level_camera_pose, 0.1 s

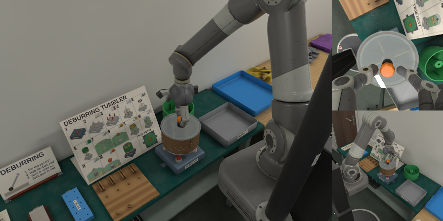R 58 769 881, 0 100 0, -20 0 98, 42, tips 0 -34 176, 30 124 157, 0 31 178, -30 124 157. Base. Camera 1812, 0 64 77, 100 1 0
R515692470500600500480500598042t500500500i500500500m500500500r500500500 B500500500

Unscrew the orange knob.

R515692470500600500526500597042
